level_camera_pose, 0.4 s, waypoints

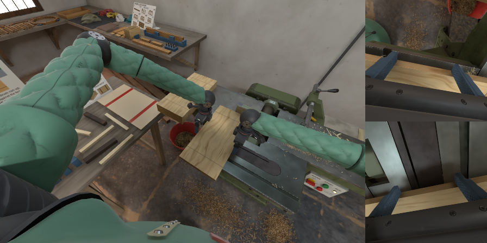R 298 703 434, 2 100 -2, -58 0 -81, 109. L 112 702 570, -2 100 1, 58 0 81, 110. Base. Head 16 49. Camera 1578, 0 76 65, 100 1 0
R575676359502600498442500419109 L528675392498600501558500581110 B500500500 E500500

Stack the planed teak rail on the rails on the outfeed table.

R557657369500600500442500419110 L515657399500600500558500581110 E499499
